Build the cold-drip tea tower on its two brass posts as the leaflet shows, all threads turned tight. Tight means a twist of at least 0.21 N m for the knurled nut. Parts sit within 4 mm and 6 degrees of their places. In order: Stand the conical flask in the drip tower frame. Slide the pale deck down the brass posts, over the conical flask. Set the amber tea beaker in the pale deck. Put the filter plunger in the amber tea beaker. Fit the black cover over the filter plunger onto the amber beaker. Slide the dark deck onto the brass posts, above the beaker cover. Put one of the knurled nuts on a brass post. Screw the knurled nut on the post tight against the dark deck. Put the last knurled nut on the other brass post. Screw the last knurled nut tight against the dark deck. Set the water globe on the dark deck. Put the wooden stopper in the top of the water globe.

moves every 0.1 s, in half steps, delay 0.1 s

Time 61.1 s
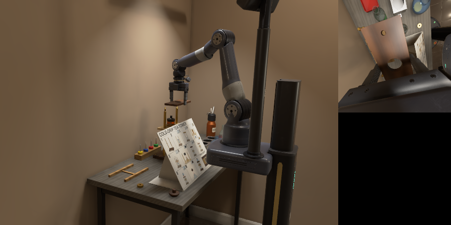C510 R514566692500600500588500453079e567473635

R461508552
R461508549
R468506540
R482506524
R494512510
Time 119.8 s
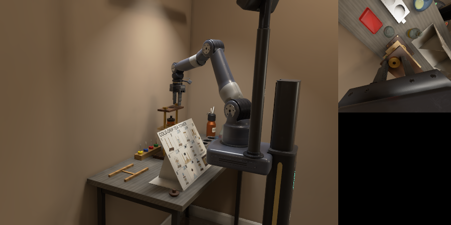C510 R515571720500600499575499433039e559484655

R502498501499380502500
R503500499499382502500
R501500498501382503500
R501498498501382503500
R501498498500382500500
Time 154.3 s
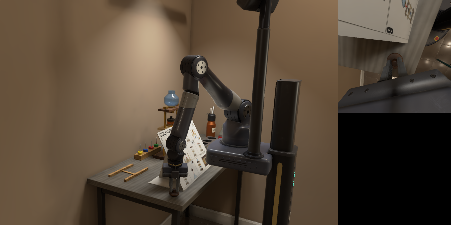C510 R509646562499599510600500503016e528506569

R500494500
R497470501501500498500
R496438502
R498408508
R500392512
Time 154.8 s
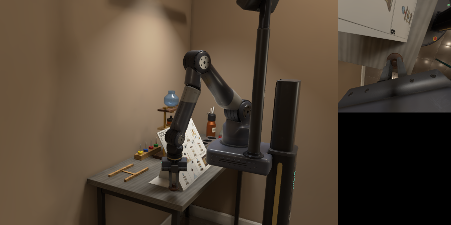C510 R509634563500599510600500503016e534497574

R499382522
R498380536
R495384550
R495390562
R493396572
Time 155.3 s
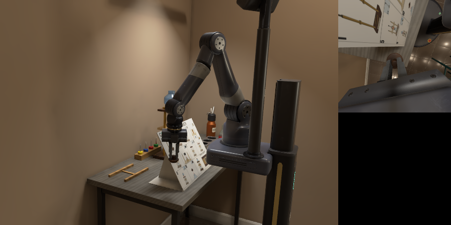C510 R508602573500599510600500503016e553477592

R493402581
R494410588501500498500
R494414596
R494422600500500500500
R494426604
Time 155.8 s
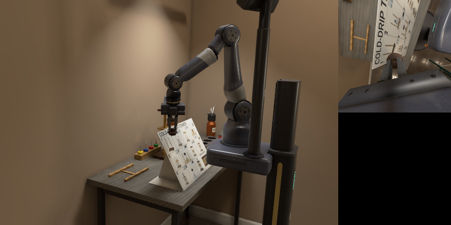C510 R506578597500600509600499503016e571469608

R494430607
R494432612
R495436614
R495440614
R495444614
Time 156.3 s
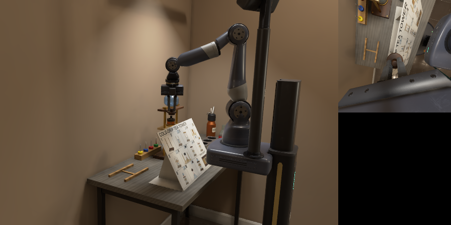C510 R505560627500600509600499503016e581468613

R496444617
R497446618
R496448620
R496450620
R498452621500500500500
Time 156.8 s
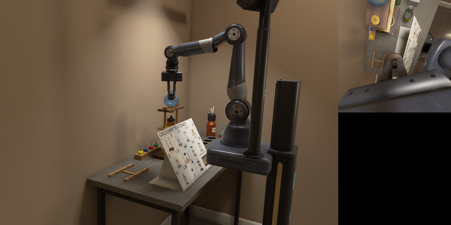C510 R504545658500600510600499503016e578468617

R501454620
R500456622
R502458623
R504462619
R505474609
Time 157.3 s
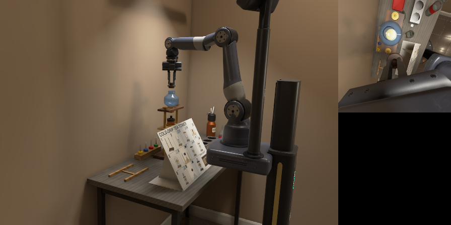C510 R505533690500600509600499503016e568471630

R506488591
R504510558
R503524527
R502520508
hold
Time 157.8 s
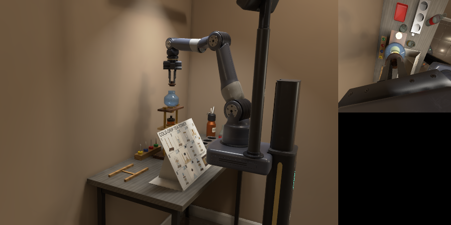C510 R506535704501600510600499503016e564475638

hold
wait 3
R502500497
hold
hold
hold
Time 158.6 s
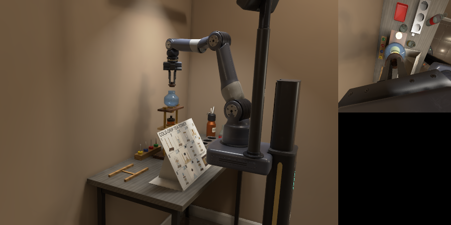C510 R506535704501599510600499502016e564475637

R501516498
R500534500
R500534500
R503524499
R503516499502500501500
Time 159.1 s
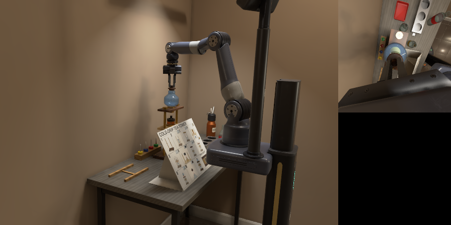C510 R506542704501600510600499502016e564475638

R503514499
R501508498
hold
hold
R502500501500500500527
hold
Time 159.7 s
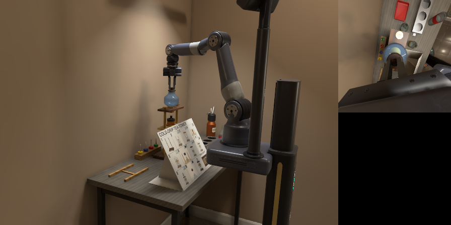C510 R506544704500599511600499502016e564475638

hold
hold
hold
hold
R501494498
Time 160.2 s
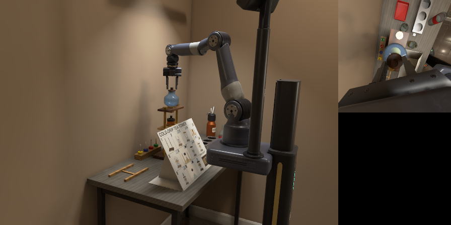C510 R506544704500599511600499502043e564475638

R500472500
R503446499
R519430495500502500500
R541428484
R568442470
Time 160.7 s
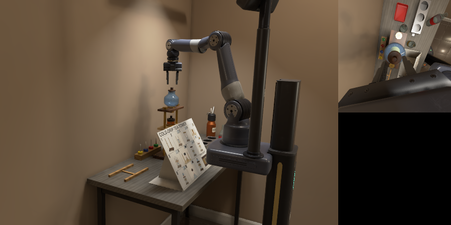C510 R508532703500599511600499502043e567473635

R585462456
R575484457
R551500467
R525504484
R507502495
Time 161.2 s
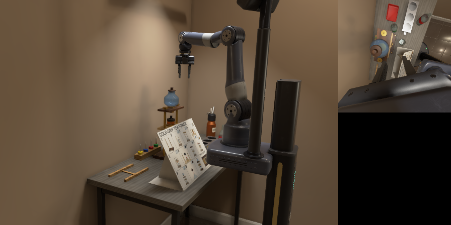C510 R525526694500599511600500502043e579469623

hold
R500500500
hold
hold
hold
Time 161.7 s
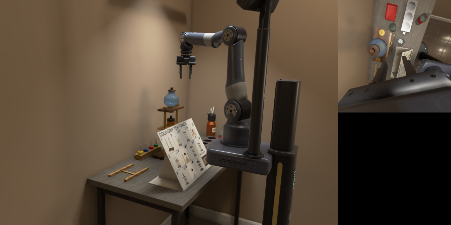C510 R525526693501599511600499501043e579469623

hold
hold
hold
hold
hold
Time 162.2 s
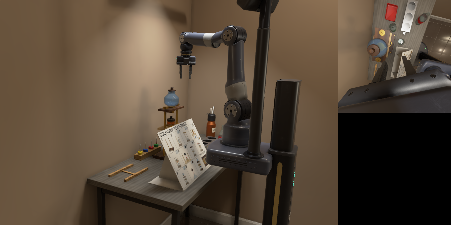C510 R525526693501599511600499501043e579469623

done
